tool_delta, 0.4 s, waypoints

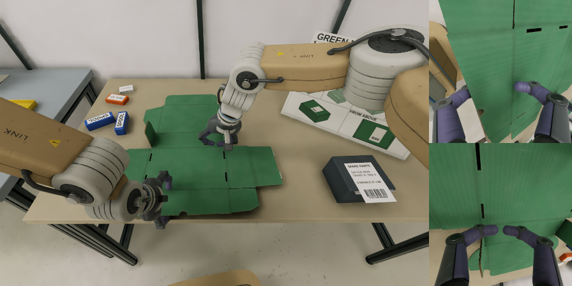R 2 491 414, -23 96 17, -97 -22 -5, 6, tips 0 -12 130, 0 11 130. L -123 518 245, 16 89 43, -1 -43 90, 44, tips 0 30 130, 0 -30 131. Base. Head -10 49. Camera 1333, 0 76 65, 100 0 0

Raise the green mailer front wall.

R523543533496514503495t500501500i500499501 L500500500500500500501t500500500i500500500 B500500500 E503499
